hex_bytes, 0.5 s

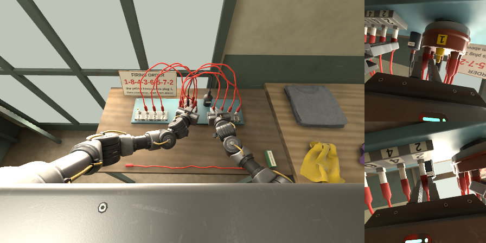R 179 722 494, -10 43 90, -99 0 -11, 16. L 59 695 485, 36 43 83, -92 0 40, 16. Base. Head 0 60. Camera 817, 0 87 50, 100 0 0

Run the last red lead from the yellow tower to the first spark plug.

7FA8067D97FE7F7806B878028027E5800800800B87800800800800800
